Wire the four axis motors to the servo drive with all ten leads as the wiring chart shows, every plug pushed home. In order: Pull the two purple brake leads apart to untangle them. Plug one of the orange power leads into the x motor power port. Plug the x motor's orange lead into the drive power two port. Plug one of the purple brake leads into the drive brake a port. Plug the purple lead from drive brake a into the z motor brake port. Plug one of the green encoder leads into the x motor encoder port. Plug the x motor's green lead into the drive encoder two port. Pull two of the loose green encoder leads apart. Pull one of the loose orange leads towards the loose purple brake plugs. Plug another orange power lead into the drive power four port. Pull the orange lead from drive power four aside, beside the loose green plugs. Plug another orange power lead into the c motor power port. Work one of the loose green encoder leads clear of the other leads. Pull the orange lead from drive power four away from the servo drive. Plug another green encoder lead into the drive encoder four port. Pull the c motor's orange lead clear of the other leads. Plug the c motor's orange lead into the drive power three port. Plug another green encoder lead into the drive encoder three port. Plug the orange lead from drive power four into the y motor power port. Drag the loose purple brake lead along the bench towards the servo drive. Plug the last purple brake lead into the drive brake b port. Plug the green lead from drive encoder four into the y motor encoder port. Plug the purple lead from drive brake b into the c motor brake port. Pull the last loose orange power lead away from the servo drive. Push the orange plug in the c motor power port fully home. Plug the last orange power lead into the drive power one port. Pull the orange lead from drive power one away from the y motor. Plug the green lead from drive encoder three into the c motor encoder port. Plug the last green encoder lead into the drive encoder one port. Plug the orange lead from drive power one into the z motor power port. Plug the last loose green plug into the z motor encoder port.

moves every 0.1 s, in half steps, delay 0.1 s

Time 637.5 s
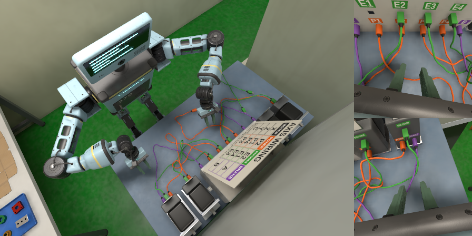C564 R444768304537582457424500435031e354716299 L535769370521587455409500458030e544703469

B499537501
B499538501
B499539500
B499539500
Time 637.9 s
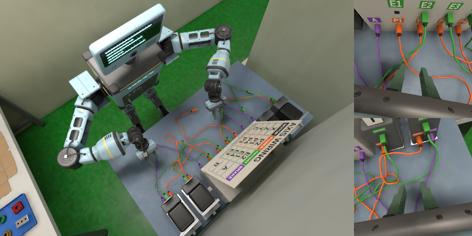C564 R455768314537582457424500435031e363716308 L546769380521587455409500458030e554703477

B499539500
B500538500
B500537500
B499536500
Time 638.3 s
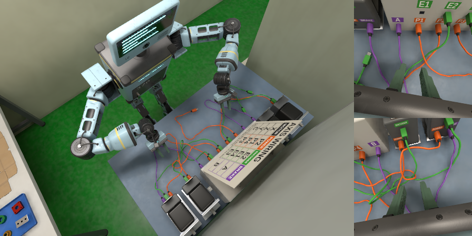C564 R469768327537582457424500435031e379716322 L560769392521587455409500458030e569703491

B499535500
B499534500
B499532500
B500530500
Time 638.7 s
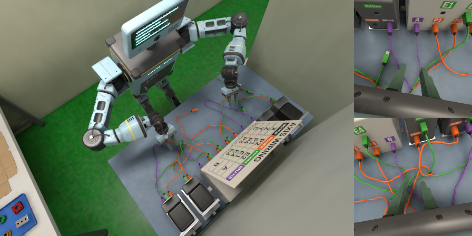C564 R479768336537582457424500435031e388716329 L570769401521587455409500458030e578703499

B500527500
B499525500
B499522500
B500520500
